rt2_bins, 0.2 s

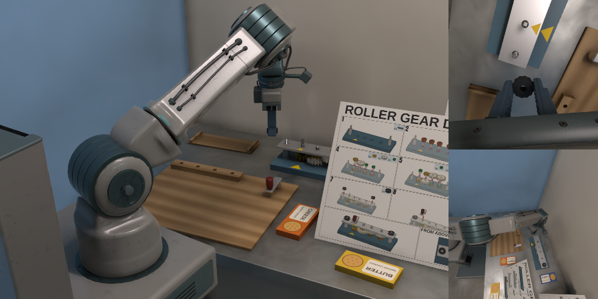R 687 75 107, 0 0 -100, -85 -52 0, 28. Base. Camera -538 -693 765, 72 54 -44, 58 -81 -5

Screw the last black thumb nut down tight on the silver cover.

0 142 115 125 128 127 170 216 128 128 128
